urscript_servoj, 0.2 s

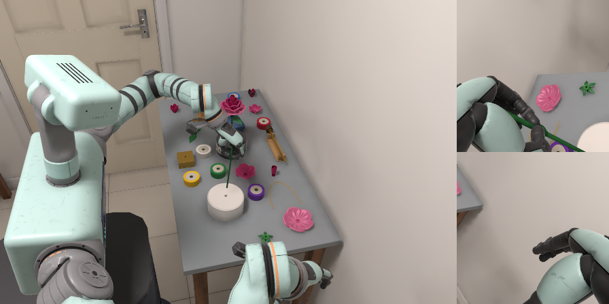R joints 52 82 -8 115 118 -106 62, 479 -314 1103, 0 0 -100, 97 25 0, 81, tips 13 -10 103, 18 89 104, 3 90 105. L joints 68 70 -37 126 103 -90 61, 465 159 1024, 0 0 -100, -82 57 0, 0, tips 15 -30 90, 16 -44 92, 5 -37 56. Torso joints 211. Base. Camera 265 -609 1754, 18 72 -67, 97 -23 1
servoj([0.9127, 1.4274, -0.1317, 2.0133, 2.0513, -1.8586, 1.0862]) # right
rq_move(0) # right
set_thumb([0.013, -0.010, 0.103]) # right
set_index([0.018, 0.089, 0.104]) # right
set_middle([0.003, 0.090, 0.105]) # right
servoj([1.1790, 1.2223, -0.6412, 2.1985, 1.7890, -1.5766, 1.0665]) # left
rq_move(255) # left
set_thumb([0.015, -0.030, 0.090]) # left
set_index([0.016, -0.044, 0.092]) # left
set_middle([0.005, -0.037, 0.056]) # left
set_torso([0.211])
set_base([0.000, 0.000, 0.0000])

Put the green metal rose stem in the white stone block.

servoj([0.9162, 1.4304, -0.1314, 2.0145, 2.0552, -1.8600, 1.0886]) # right
servoj([1.0406, 1.2480, -0.5558, 2.2894, 1.6831, -1.4871, 1.0610]) # left
set_thumb([0.015, -0.033, 0.089]) # left
set_index([0.016, -0.042, 0.091]) # left
set_middle([0.005, -0.037, 0.055]) # left
set_torso([0.210])
